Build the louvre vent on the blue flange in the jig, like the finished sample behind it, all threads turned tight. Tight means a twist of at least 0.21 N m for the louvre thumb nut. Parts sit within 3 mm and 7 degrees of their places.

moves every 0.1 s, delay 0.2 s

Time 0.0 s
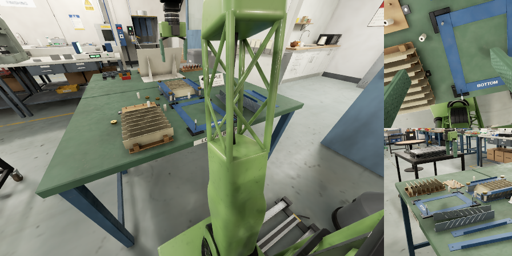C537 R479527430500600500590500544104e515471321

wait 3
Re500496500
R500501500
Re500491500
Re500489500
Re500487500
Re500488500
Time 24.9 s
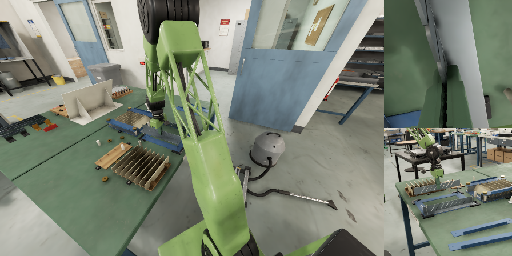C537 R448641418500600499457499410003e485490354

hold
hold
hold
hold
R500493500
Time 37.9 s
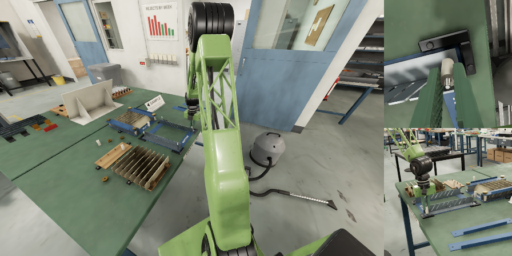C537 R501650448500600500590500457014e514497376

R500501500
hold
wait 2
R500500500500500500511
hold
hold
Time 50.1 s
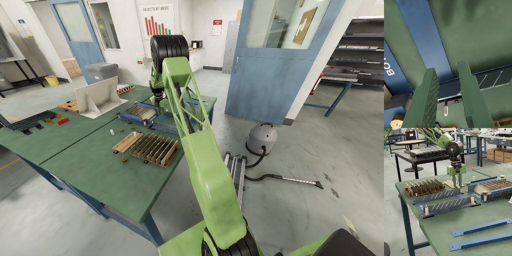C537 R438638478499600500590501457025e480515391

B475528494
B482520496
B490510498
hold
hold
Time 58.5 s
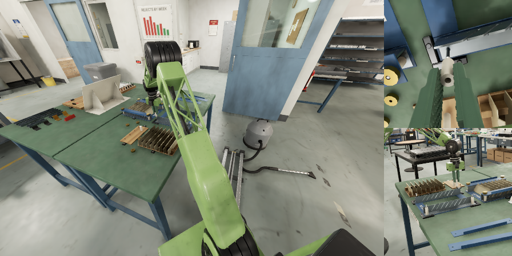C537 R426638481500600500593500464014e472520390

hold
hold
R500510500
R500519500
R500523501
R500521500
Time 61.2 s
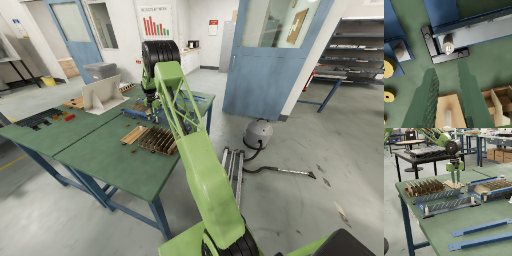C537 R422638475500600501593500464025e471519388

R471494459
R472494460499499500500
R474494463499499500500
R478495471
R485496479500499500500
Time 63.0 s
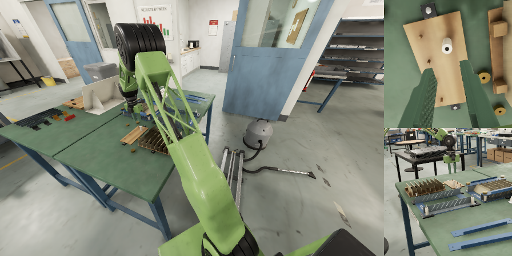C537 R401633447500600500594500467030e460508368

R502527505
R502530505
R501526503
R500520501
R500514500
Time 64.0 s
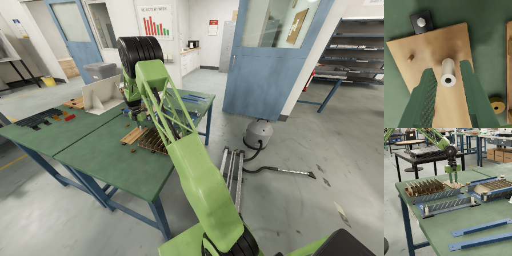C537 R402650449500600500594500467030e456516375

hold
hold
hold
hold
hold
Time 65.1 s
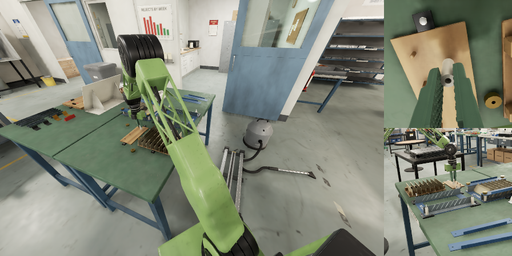C537 R402644449500600500594500467014e460512372

R548486505499501500500
R554496506
R555498506
R555500506
R555500506500501499500
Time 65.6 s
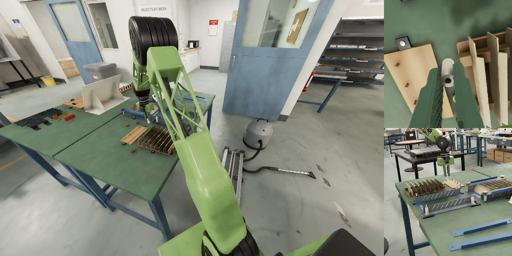C537 R422633451499600500594500466014e472504370

R555500506
R555500506
R555500506
R554500506500501500500
R555500506
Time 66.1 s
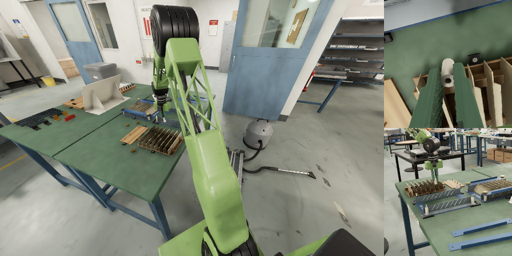C537 R455633454500600500594500465014e492498371

R555499506
R552500506
R548501506
R536503504
R522504502
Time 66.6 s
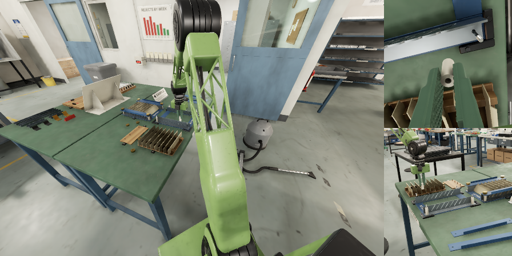C537 R484633458499600500594501465014e507495372

R509503501
hold
R500500500
R500500500500501500500
hold
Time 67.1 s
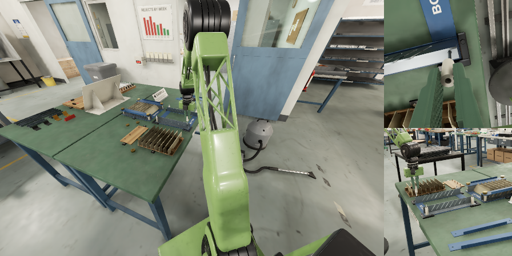C537 R492634458500600500594500465014e510495373

hold
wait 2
R499501499
R499502497
R499502496
R498502495
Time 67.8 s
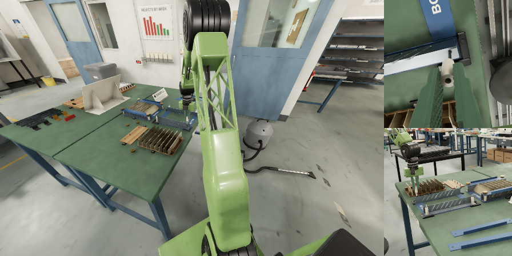C537 R492635458500600500593500464014e510495373

R498503496
R499505498
R500506499
R500506500
R500504500
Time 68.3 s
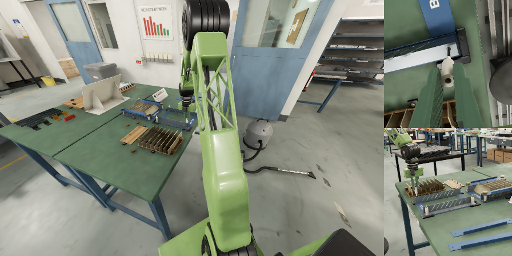C537 R491637456500600500593500464014e509495373

hold
hold
hold
R500510500
R500519500
R500523501
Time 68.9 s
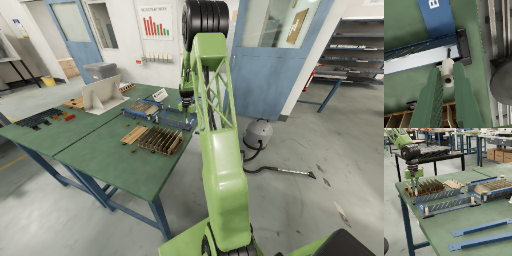C537 R491638456500600500593500464014e509496375

R500520500
R500517500
R500512500
R500506500
R500504500
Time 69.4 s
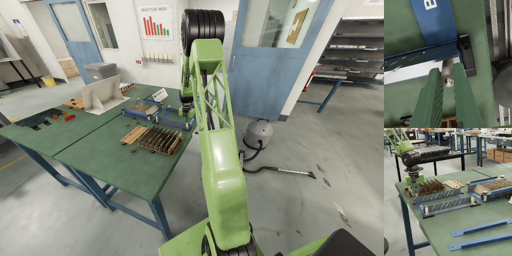C537 R491649456500600500593500464014e508501380

hold
R500501500
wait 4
R500500499
hold
hold
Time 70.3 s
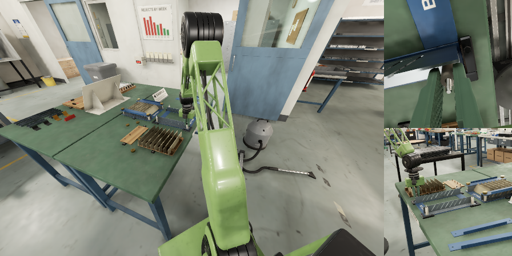C537 R491651456500600500593500464014e508501381

R500500500500500500511
hold
hold
hold
R500499500
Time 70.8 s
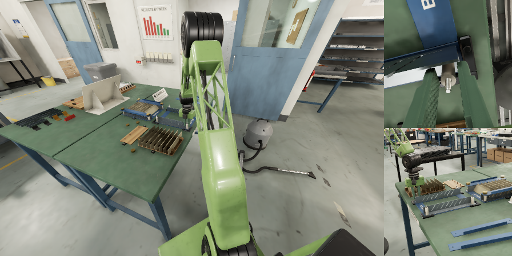C537 R491651456500600500593500464025e508501381

R500494500
R500488500
R500480500
R500475497501500501500
R496476483502500506500
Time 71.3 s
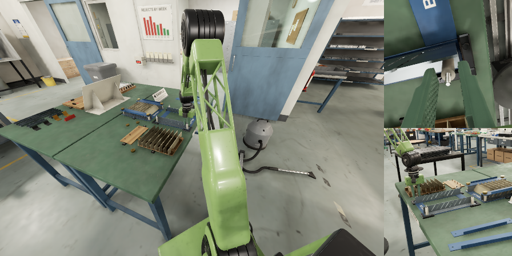C537 R491647456500600500593500464025e508500379

R493481468504500511511
R492489462505500514500
R491495462505500514500
R491497465505500513500
R492496467504500512500
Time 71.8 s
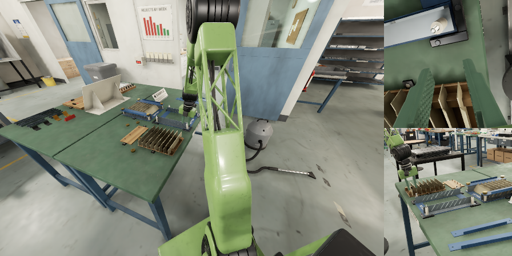C537 R488637443483598507592518464036e513490365

R494497469504500512500
R493498471504500511500
R493497471504500511500
R493497471503499511500
R494497471503499511500
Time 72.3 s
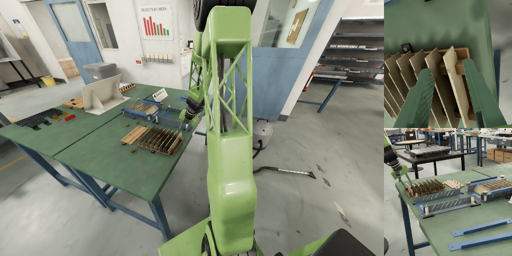C537 R484636426463592515585540467036e518483353

R493496469504500511500
R492495466505500513500
R493495466505500513500
R495497474504500510500
R496497482502500507500
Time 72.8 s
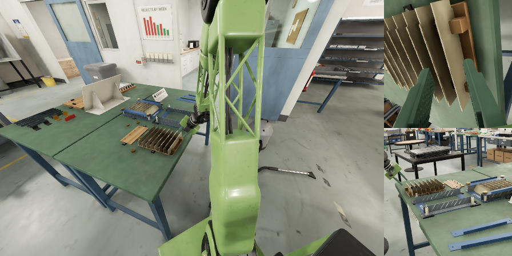C537 R480634407443579523573562472036e522479345

R498499492
R499500498500500501500
hold
hold
R497505502500499500480
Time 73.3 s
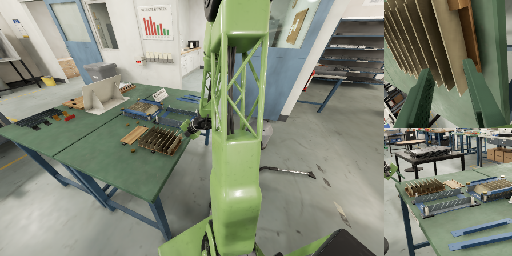C537 R479633402438574525569567473036e523478344

R493510505
R488516509
R487518510
R487518509
R489514506
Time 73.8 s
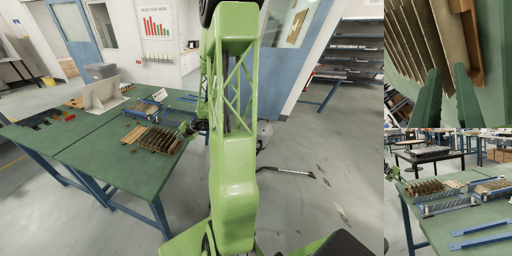C537 R475639405438574524569567473016e519482353

R491510504
R493508502
R496504501
hold
hold
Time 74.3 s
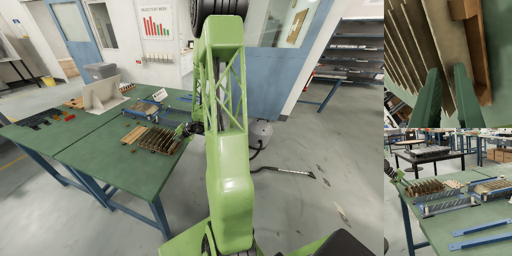C537 R470644407438574524570567473016e516486359

R500500500500500500484
hold
hold
hold
hold
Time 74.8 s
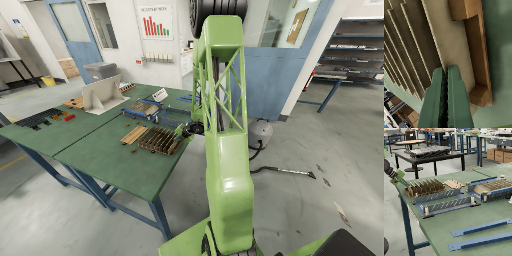C537 R470644407438574524569567473002e515486360

hold
R500484500
R500468502
R501459509499500497500
R502463522498500495500
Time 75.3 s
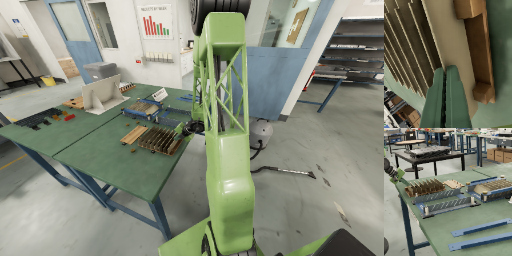C537 R470638408438574524570567473001e517482353

R502477534497500492500
R503493542497500491500
R502502546496500490500
R503502545497501490500
R502503545497501489500
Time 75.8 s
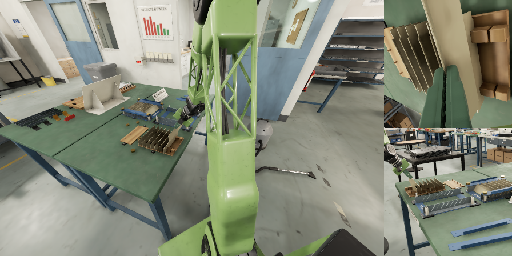C537 R471628426449584519578554470001e516480348

R502504545496500489500
R503504546496500489500
R503504548496500489500
R503504551496500488500
R504505553496500487500
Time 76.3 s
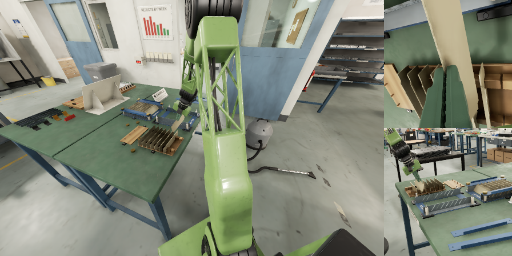C537 R473630451467594512588535466001e511489363

R504504553496500487500
R503503552496500488500
R503504551496500488500
R506507547496500488500
R509511539497500490500
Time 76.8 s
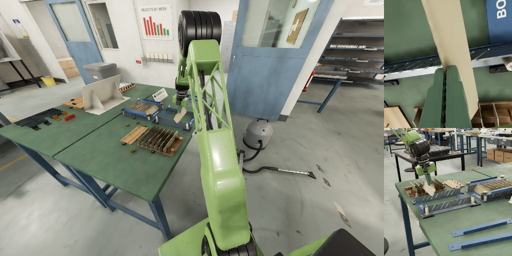C537 R475632476488599504593513465001e506501380

R511513522498500494500
R511513505
R507507498
hold
hold
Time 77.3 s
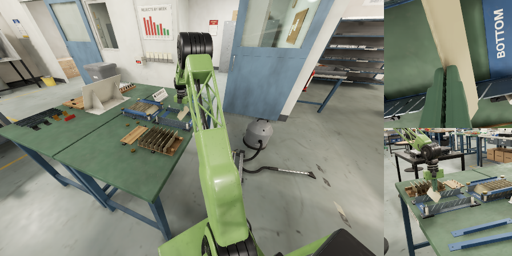C537 R480637490500600500593500464001e502514394

R500500499
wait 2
R501501500
R503504499500500499500
R505506498
R506507497
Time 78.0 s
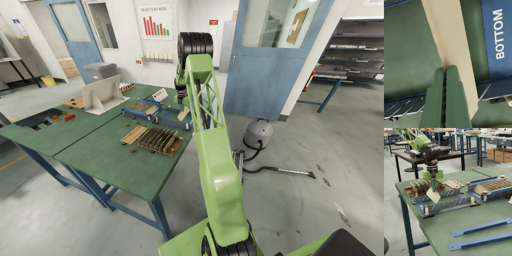C537 R480638489500600500593500464001e503514394

R509510497
R510513496
R511514496
R510512496
R508509497
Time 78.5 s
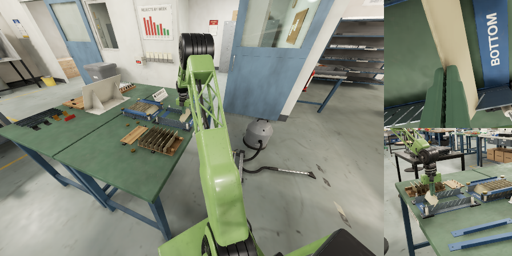C537 R484643488500600500593500465001e504514395

R505506498
R503503499
R502502500500500500510
R500500500500500500507
R500500500
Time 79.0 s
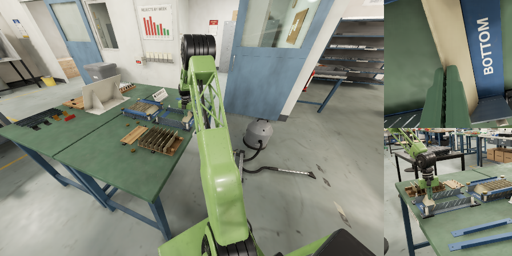C537 R488648486500600500593500464003e506515396

hold
hold
hold
R500490500
R499481497501500501500
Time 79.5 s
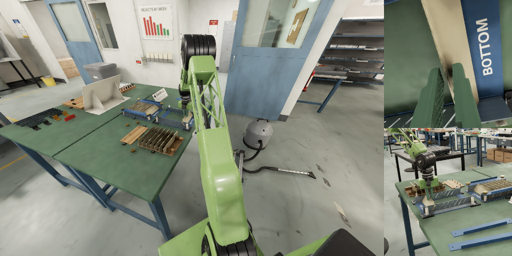C537 R488648486500600500593500464013e506515396

R496478482502500504500
R493481466503500508523
R491486454504500511500
R490493449504500513500
R489497447504500513500
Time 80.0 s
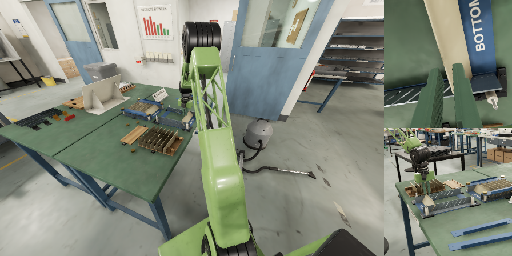C537 R485639474490599505593511465022e509503383

R489496447504500513500
R490496449504500513500
R491497453504500512500
R492497456504500511500
R492496458503500510500
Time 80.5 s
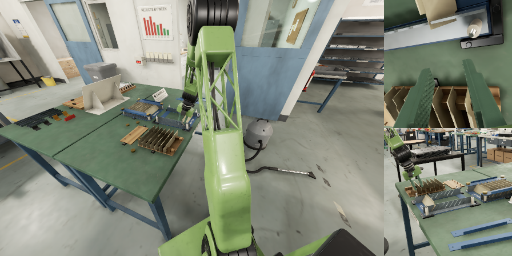C537 R480637446467594513587535467036e514489365

R492496459503500510500
R491496458503500511500
R492496459503500511500
R492496458504500510500
R491496455504500511500
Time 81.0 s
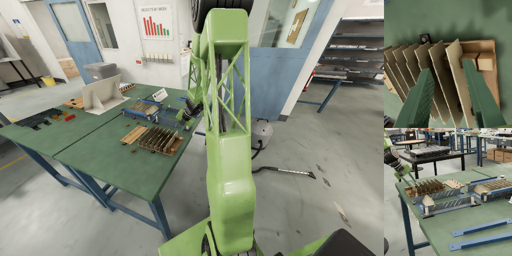C537 R475635424450585519579553469036e517482353

R491496458503500511500
R494497470503500508500
R496498482502500504500
R498499492500499502500
hold
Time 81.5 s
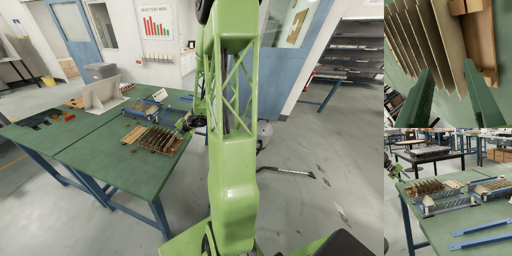C537 R472633405438575525570566473036e518479346

hold
R500500501500500500500
R498503502500500500480
R495507504
R491512507
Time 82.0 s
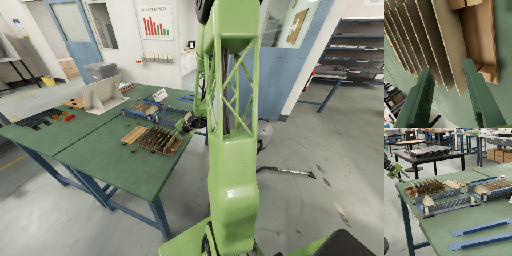C537 R471633405438574524569567473036e518479346

R488516510
R487518510
R488516507
R490512504
R492510503
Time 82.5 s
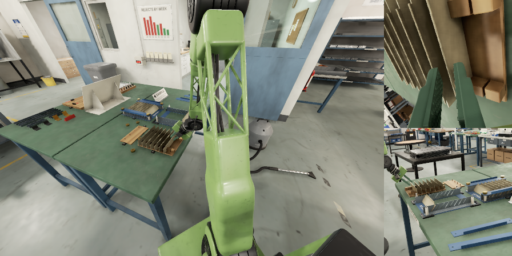C537 R466641409438575524569567473016e514484355

R494507503
hold
hold
R500500500500500500484
R500500500
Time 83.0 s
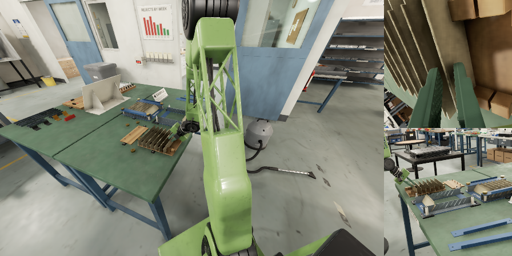C537 R463644411438574524569567473016e510487360

hold
hold
hold
hold
hold
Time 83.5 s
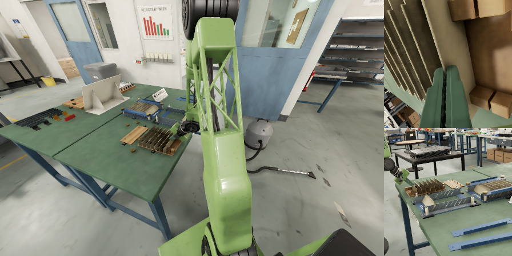C537 R463644411438574524569567473001e510487360

hold
R500484500
R501468501
R501459509499500497500
R501463521498500495500
R502477533498500493500
